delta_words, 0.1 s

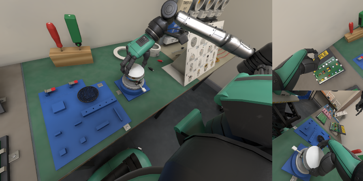R 38 281 337, -4 100 6, -81 0 -59, 81, tips 15 1 124, 24 98 125, 6 97 125, -10 42 56, -22 42 51. L -472 80 112, 0 100 0, 59 0 -81, 0, tips 33 -78 95, 28 -109 121, 5 -40 64, -10 -38 59, -22 -37 55. Base. Head -37 41. Camera 1181, 12 79 61, 99 -15 0

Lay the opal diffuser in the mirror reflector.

R right 2 down 2 away 1 tipaway 5 tipleft 4 close 15t501516500i499491501m500493500r500499501l500500500 L right 0t500500500i500500500m500500500r500501500l501500500 B500500500 E500500
